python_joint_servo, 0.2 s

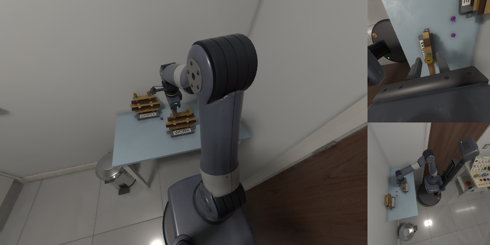R joints -9 28 88 0 64 94, 491 70 195, 0 0 -100, 100 9 0, 39. Torso joints 462. Base. Head -14 53. Camera 13 135 719, 59 -15 -79, -25 -97 0
arm.servo_j([-0.161, 0.494, 1.527, 0.000, 1.120, 1.646])
arm.gripper.move(0.039)
torso.move(0.462)
base.move(0.000, 0.000, 0.000)
head.move(-0.249, 0.918)

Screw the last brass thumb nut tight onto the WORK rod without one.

arm.servo_j([-0.162, 0.495, 1.525, -0.001, 1.122, 1.169])
